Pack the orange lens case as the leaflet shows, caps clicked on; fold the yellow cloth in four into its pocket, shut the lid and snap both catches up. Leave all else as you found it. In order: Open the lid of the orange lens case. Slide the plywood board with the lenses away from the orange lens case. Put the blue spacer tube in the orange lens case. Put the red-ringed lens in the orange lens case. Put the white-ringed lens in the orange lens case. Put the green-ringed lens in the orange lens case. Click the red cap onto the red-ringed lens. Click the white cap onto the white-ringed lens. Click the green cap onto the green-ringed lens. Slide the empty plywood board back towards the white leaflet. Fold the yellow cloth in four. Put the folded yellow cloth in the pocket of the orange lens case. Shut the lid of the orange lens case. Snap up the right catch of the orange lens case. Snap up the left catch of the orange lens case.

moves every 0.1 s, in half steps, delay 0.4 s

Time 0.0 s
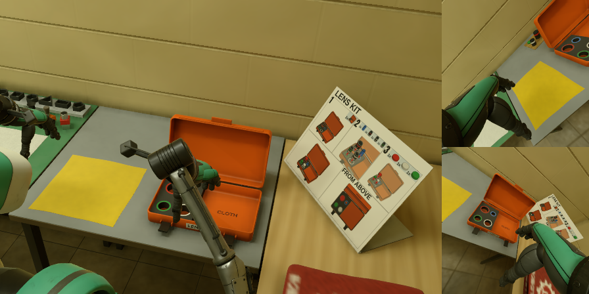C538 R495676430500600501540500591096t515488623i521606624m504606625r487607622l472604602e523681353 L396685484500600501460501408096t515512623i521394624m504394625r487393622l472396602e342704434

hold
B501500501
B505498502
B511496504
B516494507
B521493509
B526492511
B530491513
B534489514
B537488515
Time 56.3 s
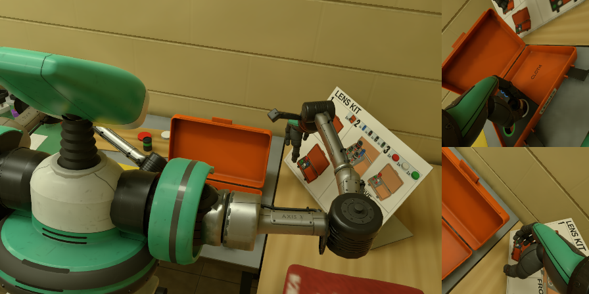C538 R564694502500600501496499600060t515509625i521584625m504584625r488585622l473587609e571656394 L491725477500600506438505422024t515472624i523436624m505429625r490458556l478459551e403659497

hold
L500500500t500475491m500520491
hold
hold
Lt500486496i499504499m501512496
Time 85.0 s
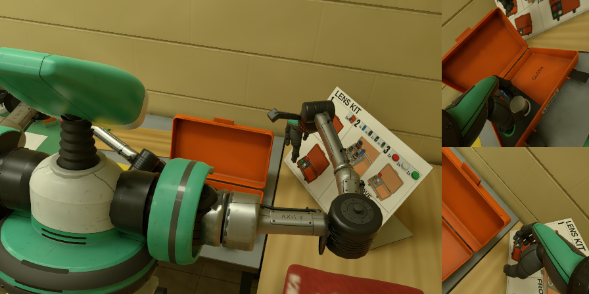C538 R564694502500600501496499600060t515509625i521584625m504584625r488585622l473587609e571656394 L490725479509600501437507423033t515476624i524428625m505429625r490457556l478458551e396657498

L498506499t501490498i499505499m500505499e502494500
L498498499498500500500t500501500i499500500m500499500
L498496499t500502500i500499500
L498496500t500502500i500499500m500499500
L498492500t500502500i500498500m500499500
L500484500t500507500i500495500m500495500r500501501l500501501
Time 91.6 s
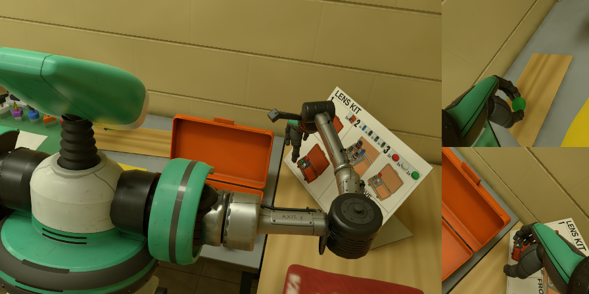C538 R564694502500600501496499600060t515509625i521584625m504584625r488585622l473587609e571656394 L426719559500600500437500423027t515474624i524432625m506432625r490459557l478459552e350651485

L555492405t504466486i497518494e509488504
L556490406e516490508
L558492406t504465486m500518493e522490513
L560492406
L560494408
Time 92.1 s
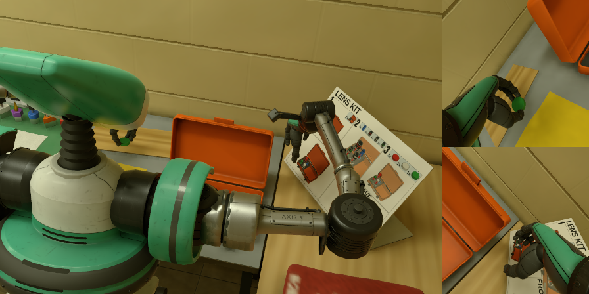C538 R564693502500600501496499600060t515509625i521584625m504584625r488585622l473587609e571656394 L441716534500600500437500423027t515474624i524432625m506432625r490458556l478458551e349647484

L558496408t504468487i498516495m499516493
L560498408t503469489i498515496m499515494
L560498408t503471489e572494528
L561498409t503471490i498514496m500514494e580490526
L561498409t503472490e588492522
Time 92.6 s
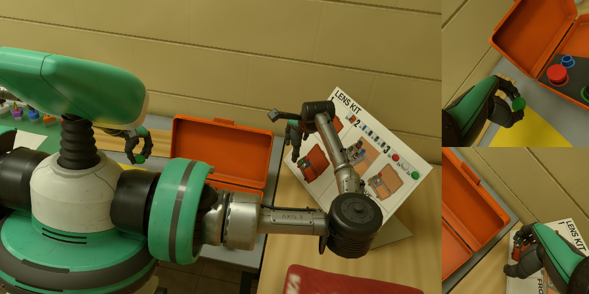C538 R564694502500600501496499600060t515509625i521584625m504584625r488585622l473587609e571656394 L456715510500600500437500423027t515474624i523432625m506432625r490458556l478458551e357646489

L553508422
L538530442
L521536466
Lt502471490i499515496
L500504498
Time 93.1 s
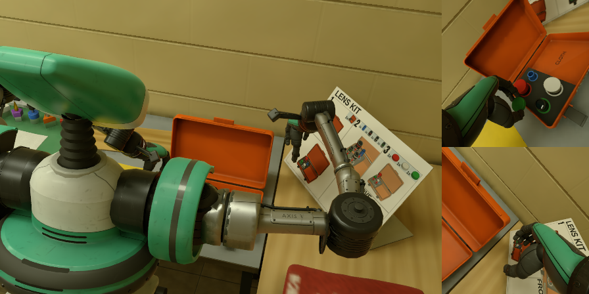C538 R564693502500600501496499600060t515509625i521584625m504584625r488585622l473587609e571655394 L472715487500600500437500423027t516474624i523431625m505432625r490458556l478458551e378645496

hold
hold
L500510500502500493500
L500520498505500488500t501472490i497514496
L500520498
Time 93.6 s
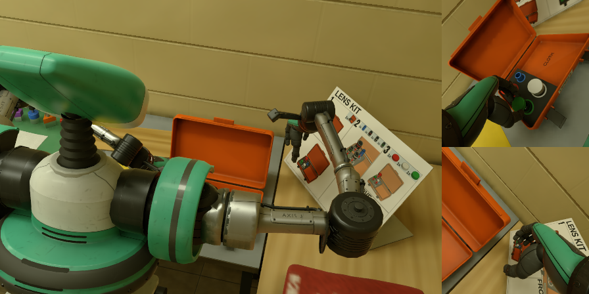C538 R564694502500600501496499600060t515509625i521584625m504584625r488585622l473587609e571655394 L475720483500600499437499423027t516474624i525432625m505432625r490458556l478458551e383648497

L498516499
L500514500e506504501
L500514500t503471490i498515496e504504501
L500512500e502504501
L500512500e502506501
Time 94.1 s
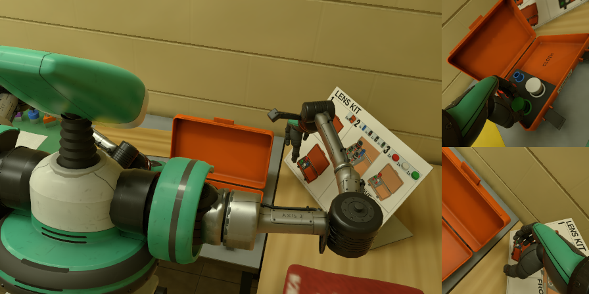C538 R564694502500600501496499600060t515509625i521584625m504584625r488585622l473587609e571655394 L475723483505600502437505423027t515474624i524432625m505432625r490458556l478458551e382651497

L500516500
L500518500500500500500
L498516500t503470489
Lt503468488i498516495m501515494
Lt503467487i498517495m501516494
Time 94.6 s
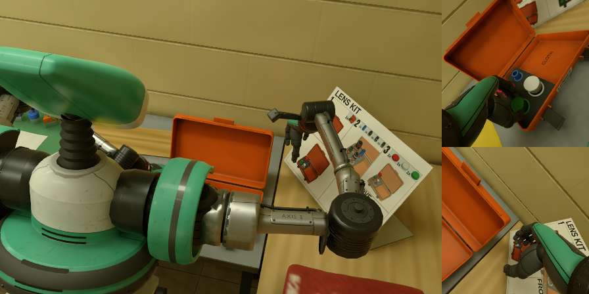C538 R564694502500600501496499600060t515509625i521584625m504584625r488585622l473587609e571655394 L475726483505600502437505423027t515474624i524432625m505432624r490458556l478458551e383652497

Lt503465486m500517494
L498510499t502472490i498513496m499513495
L498504499t501490498i499505499m500505499
L498498499t500501500i499500500m501500500
L498496500t500502500i499499500m500499500
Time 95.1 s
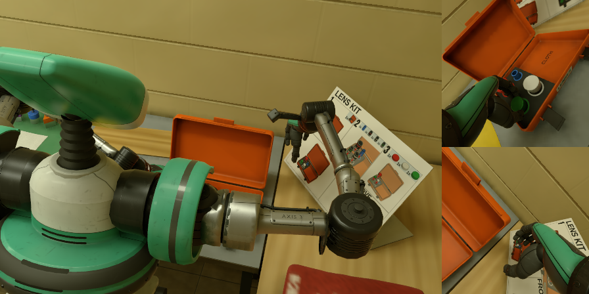C538 R564694502500600501496499600060t515509625i521584625m504584625r488585622l473587609e571656394 L475727483506600502437506423026t515474624i525432625m506433624r490458556l478458551e383653497

L498496499t500502500i500498500m500499500
L498492499t500502500i500498500m500498500
L500484500t500506500i500495500m500495500r500501501l500501501
L500470502t500507500i499493500m500491500r500503503l500500503
L499456502m500494500r500502506l500501504e489470496
L489448513500498500500i500498500l501502506e476464493
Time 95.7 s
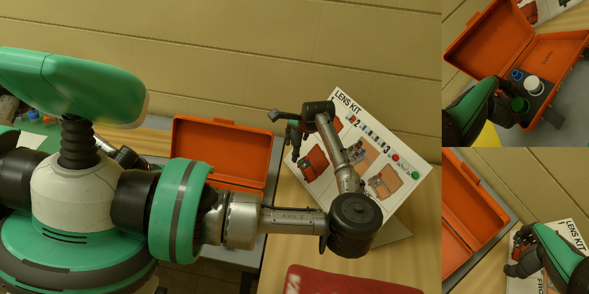C538 R564694502500600501496499600060t515509625i521584625m504584625r488585622l473587609e571656394 L475726483505600502437505423032t515476624i524430625m506430625r490458556l478458551e382652497

L478448528498496500500e460466489
L457466551499492502500r500500502l500501502e437476484
L439486572499488504500r500500502l500500502
L429500583497486505500r500500502
L428502585497486505500t500502500i500498500m500498500r500500502
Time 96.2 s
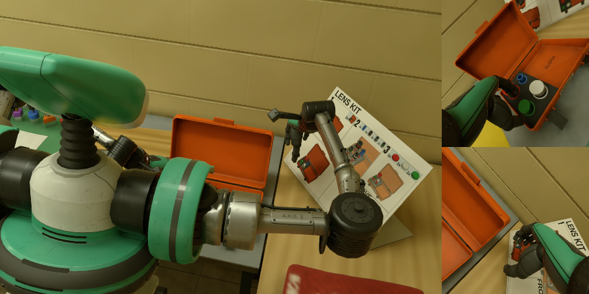C538 R564694502500600501496499600060t515509625i521584625m504584625r488585622l473587609e571656394 L473716485505600502437505422046t515484624i524423625m506422625r490460562l478460556e377645496

L430500585497486505500r500500502
L430502585497486505500t500503500i500497500m500498500l501501501e440502471
L429504583499484504500t500504500i500495500m500496500e450500473
L429506583500484502500t500502500i500497500m500498500e457504473
L432506584500482500500t500506500i500494500m500494500
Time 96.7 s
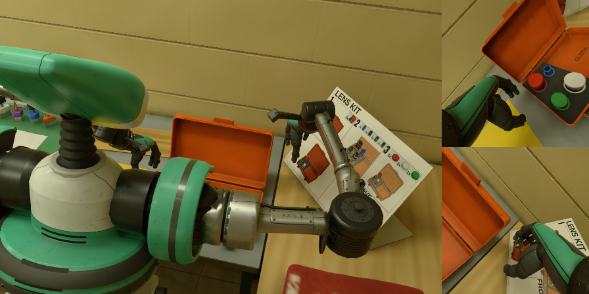C538 R564694502500600501496499600060t515509625i521584625m504584625r488585622l473587609e571655394 L459713502502600500445502417047t515484624i524423626m506422625r490460564l478460559e361645491

L429512583500482500500t500502500i500498500m500498500
L429512583500482502500t500507500i500493500m500493500
L430512585502482501500t500502500i499498500m500498500
L430512585502480501500t500507500i499494500m500493500e487504491
L429512583500480500500t500502500i500498500m500498500e492500494
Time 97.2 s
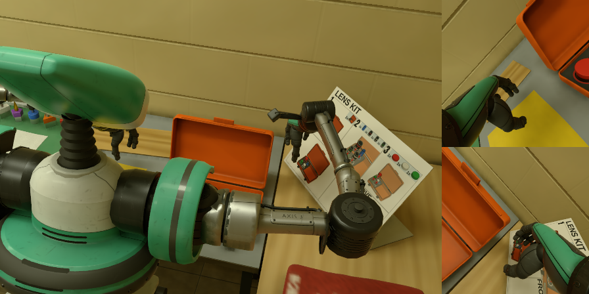C538 R564694502500600501496499600060t515509625i521584625m504584625r488585622l473587609e571655394 L438715525500600499459499409059t515490624i524416626m506416625r490460566l479461560e346647482

L431510582500480500500t500507500i500493500m500493500
L431512582502482500500t500503500i500498500m500498500
L429512583502482501500t500507500i500493500m500493500
L429512583502482501500t500503500i500498500m500498500
L433518582500482502500t500507500i500493500m500493500
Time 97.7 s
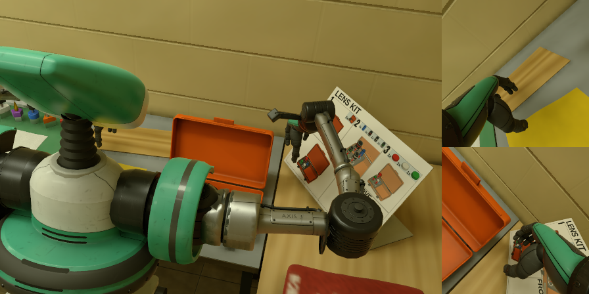C538 R564694502500600501496499600060t515509625i521584625m504584625r488585622l473587609e571655394 L421717545500600499473499404071t515496624i523410626m506410625r490460566l479461560e343648480

L438530576500484500500t500507500i500494500m500493501e523510519
L452546557502490500500m500494500e523514519
L468556537
L485540516
L495516503
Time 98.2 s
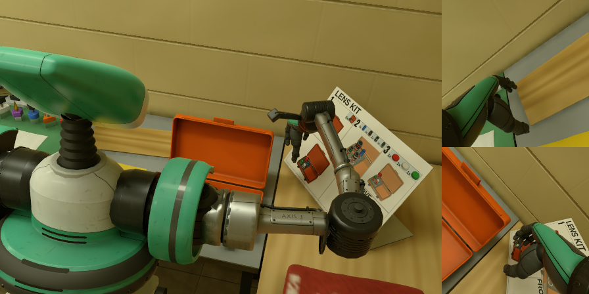C538 R564694502500600501496499600060t515509625i521584625m504584625r488585622l473587609e571656394 L401722569500600498491498400089t515505624i524401626m506402625r490460566l479461560e346651483

L500500500
hold
L500502500
L502520500
L501536498
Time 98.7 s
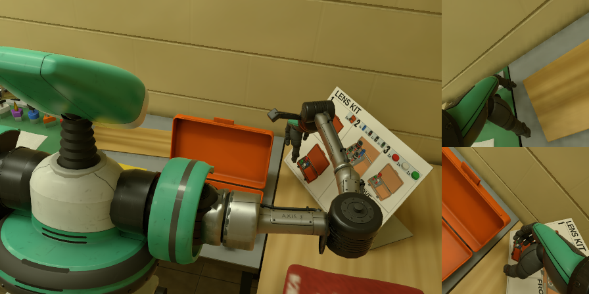C538 R564694502500600501496499600060t515509625i521584625m504584625r488585622l473587609e571656394 L395731576500600499494499400096t514509624i524398625m506398625r490460566l479461560e348654485

L500530498
hold
hold
hold
L500502500
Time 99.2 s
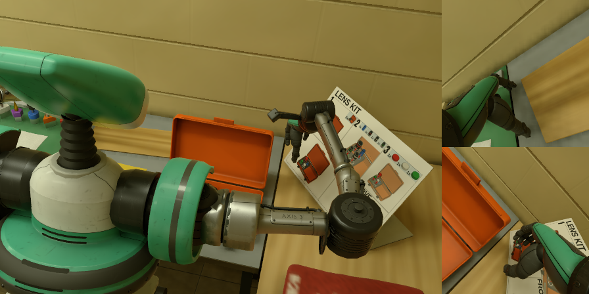C538 R564694502500600501496499600060t515509625i521584625m504584625r488585622l473587609e571656394 L395735576500600499494499400096t514509624i524398625m506398625r490460566l479461560e349656485

hold
hold
L500504500m499499501
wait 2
Lm500498500
hold
L500504500
L510504500m500497500
L522502499
L533502498
L541502500
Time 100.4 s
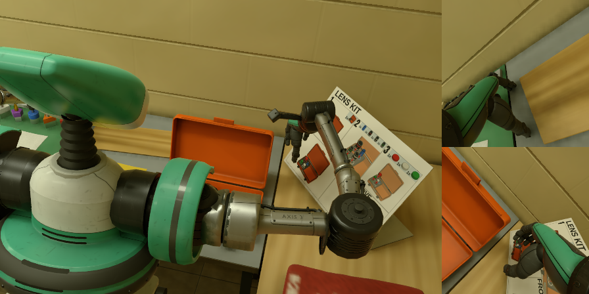C538 R564694502500600501496499600060t515509625i521584625m504584625r488585622l473587609e571656394 L395736576500600500494500400096t515509624i524398625m506399625r490460566l479461560e349657485

L562502500498500500500
L582502499m502501501
L594502498
L594502498t502499501m502502501
L594504498m502503500
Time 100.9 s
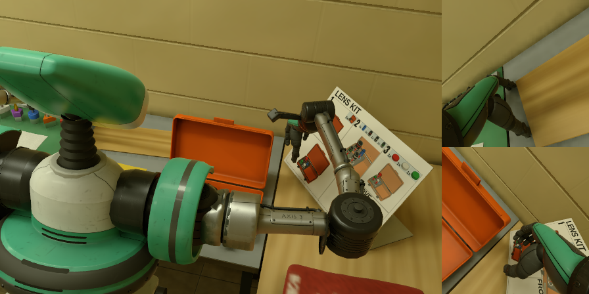C538 R564694502500600501496499600060t515509625i521584625m504584625r488585622l473587609e571656394 L402736576500600500494500400096t514509624i523398625m505395625r490460566l479461560e354657488

L594504496m502503500
L596502498t502498501i500499500m502501500
L594502498t501493502i500503501m501503501r500500499l500500499
L594502498t501489503i500505502m500504501r500500497l501500497
L594504498t501491502i500504501
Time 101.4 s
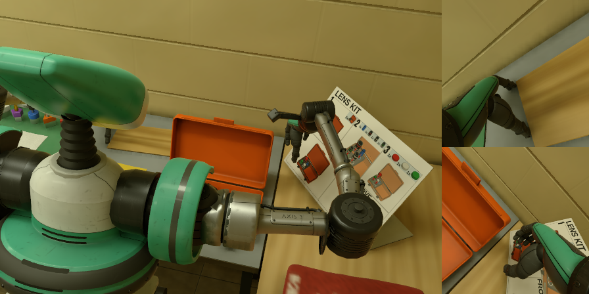C538 R564694502500600501496499600060t515509625i521584625m504584625r488585622l473587609e571656394 L424736576500600500495500400096t514509624i524398625m506397625r490460566l479461560e368659494

L594504498500498498500t502495501r500500497l501500497
L596504498t502500500i500499500m501500500r500500497l501500497
L596504498t502503500
L594504496t503510498i500496499m501497500r500499504l500500502
L583502497t503511498m502497500
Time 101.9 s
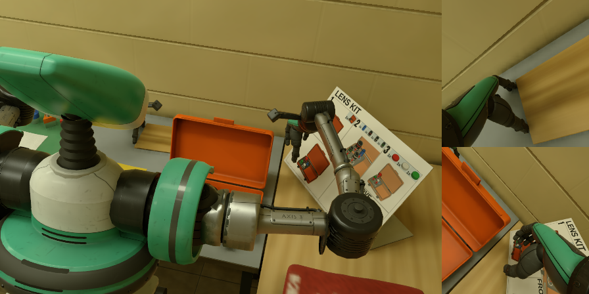C538 R564694502500600501496499600060t515509625i521584625m504584625r488585622l473587609e571656394 L447736576500600500495500400084t513500626i523402627m505400626r490460563l479461557e387663497

L571502497t503509498m502497500
L545502498t502506498l500500502
hold
Lt501501500
Lt501499501
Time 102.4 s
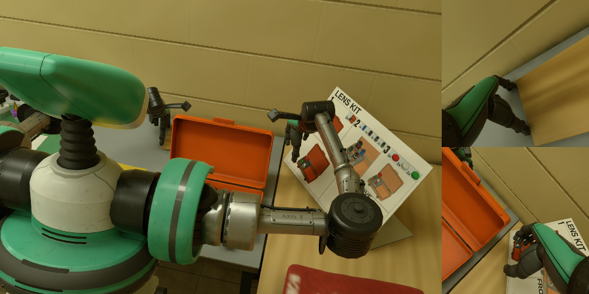C538 R564694502500600501496499600060t515509625i521584625m504584625r488585622l473587609e571656394 L469736576500600499496499400096t515509624i523399626m506397625r490460565l479461558e409668494

L496496501500500500500t501498501i501499499m501501500
L478474503t501497501
L456448506t500497501
L434434497t499497501m499501500
L418434485i500497499
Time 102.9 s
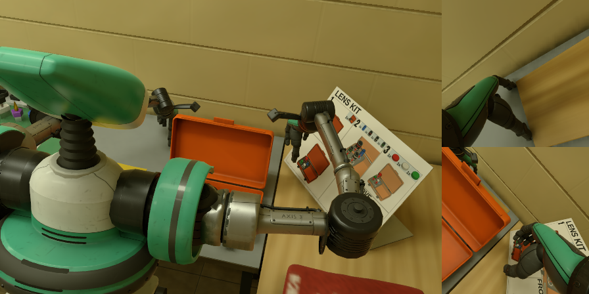C538 R564694502500600501496499600060t515509625i521584625m504584625r488585622l473587609e571656394 L473736576500600499496499400096t516513623i523398626m506396625r490459566l479461559e412668493

L410438476e384452507
L408442468498502500500
L406454459496512501500
L406464450496522499500
L405472445498528499500
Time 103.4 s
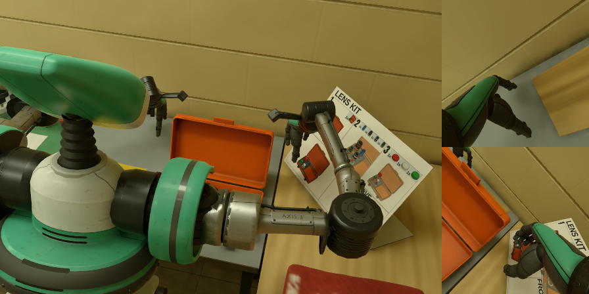C538 R564694502500600501496499600060t515509625i521584625m504584625r488585622l473587609e571656394 L460724575500600500496500400095t516509624i524401626m506397625r490459566l479461559e393660498

L406478440498530500500e383488450
L408482440498530500500e391488440
L411482439498530500500
L422484447498526499500
L436488456498522499500
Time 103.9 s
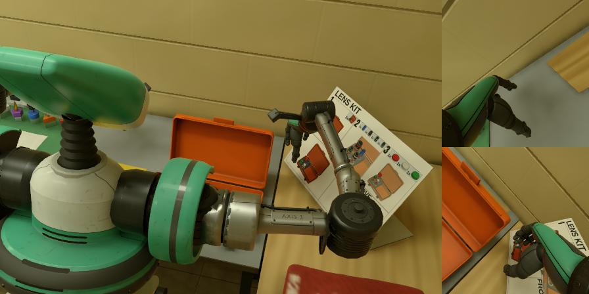C538 R564694502500600501496499600060t515509625i521584625m504584625r488585622l473587609e571656394 L434712563500600500481500402094t515509624i523401627m506397625r490459566l479461559e356652489

L461492476
hold
L500500500498502500500
hold
hold
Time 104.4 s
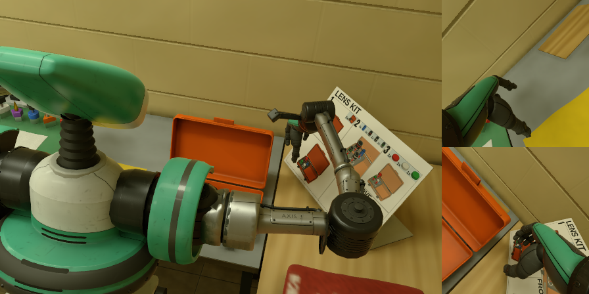C538 R564694502500600501496499600060t515509625i521584625m504584625r488585622l473587609e571655394 L415709550500600500460500408094t515509624i523401627m506397625r490459566l479461559e338652476

hold
B494495500
B484488500
B476482501
B475482501
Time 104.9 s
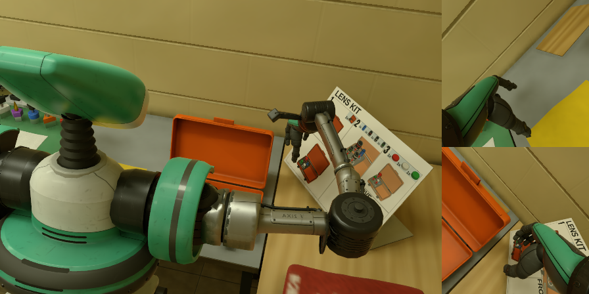C538 R564694502500600501496499600060t515509625i521584625m504584625r488585622l473587609e571655394 L414709549500600499458500409094t515509624i523401627m506397625r490459566l479461559e336652474

B480486500
B490493500
hold
L496508509
L499502502500500500500
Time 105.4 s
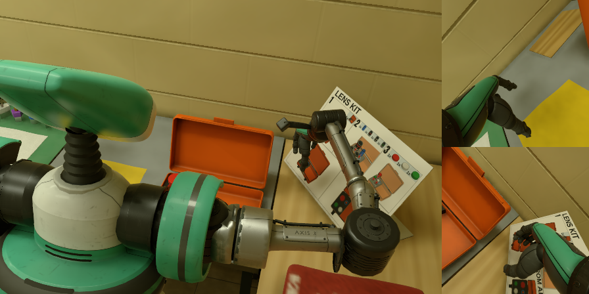C538 R569693491499600501496499600060t515509625i521584625m504584625r488585622l473587609e575655385 L418708537500600500458500409094t515509624i523401627m506397625r490459566l479461559e340652465

hold
hold
hold
hold
hold
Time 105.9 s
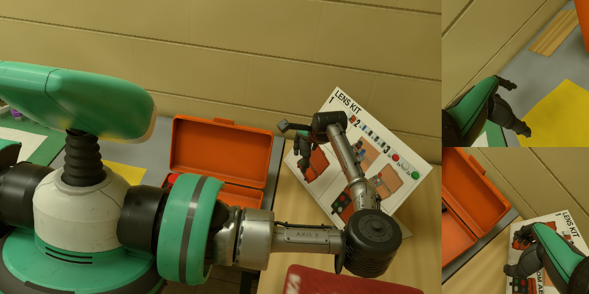C538 R569694491500600500496500600060t515509625i521584625m504584625r488585622l473587609e576655382 L418709537500600499458499409094t515509624i523401627m506397625r490459566l479461559e341652462

hold
hold
Li500496499
Lt500501500i499495499m500499500r500501505l500500502
Lt500502499i499494498m499498500r499497529l502504514
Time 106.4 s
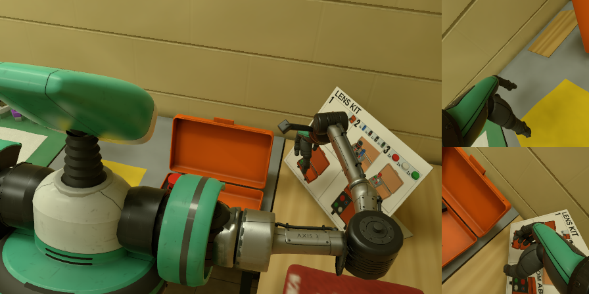C538 R569694490500600501496499600060t515509625i521584625m504584625r488585622l473587609e576655382 L418709537500600499458500409094t515509624i523401627m506397625r490459566l479461559e342652462

Lt500503499i498495498m498497500r497470552l499488540
Lm498497500r496442548l494454546
Lr499443526l492433526
Lr500463505l492446503
Lr501483498l499478495
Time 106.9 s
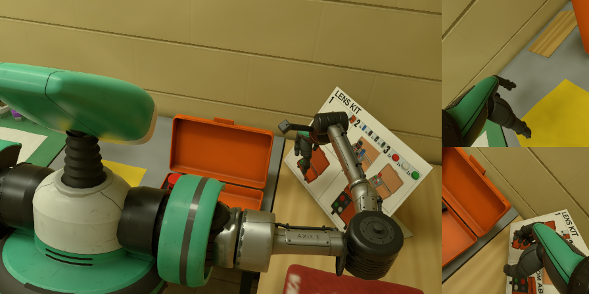C538 R569694490500600501496499600060t515509625i521584625m504584625r488585622l473587609e576655382 L418709537500600500458500409096t516511623i522398625m505396625r489456597l480464577e342652462

Ll500493496
Lr500496499
Le498512499
Ll500499500e498528499
Le500538500
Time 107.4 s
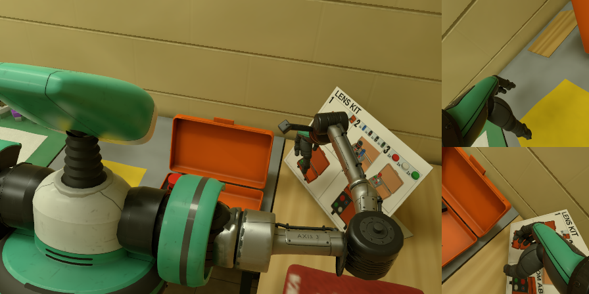C538 R569694490500600501496499600060t515509625i521584625m504584625r488585622l473587609e576655382 L419709537500600500458500409096t515512623i521398625m504394625r488395622l472399604e342652462

L500500500e500538498
Le501540498
Le501540498
Le503542497
Le506542499
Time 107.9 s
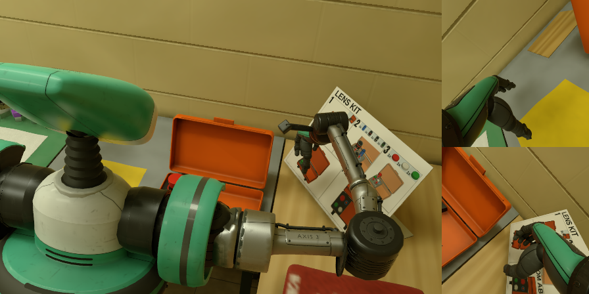C538 R569694490500600501496499600060t515509625i521584625m504584625r488585622l473587609e576655382 L419709537500600499458500409096t515512623i521398625m504394625r487393622l472396602e341657462

Le507544496
Le510546498
L502498500e514548497
Le518552496
Le519554495
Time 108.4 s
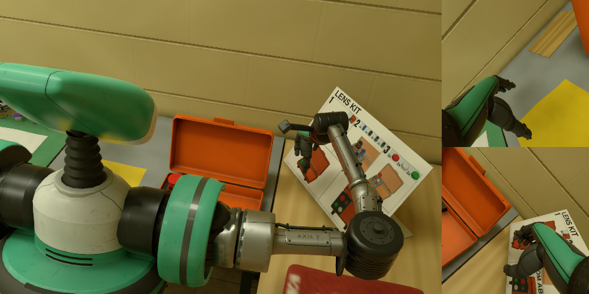C538 R569694490500600501496499600060t515509625i521584625m504584625r488585622l473587609e576655382 L419709537500600499458500409096t515512623i521398625m504394625r487393622l472396602e342670461

Le523558494
Le530560495
Le530550495
hold
hold
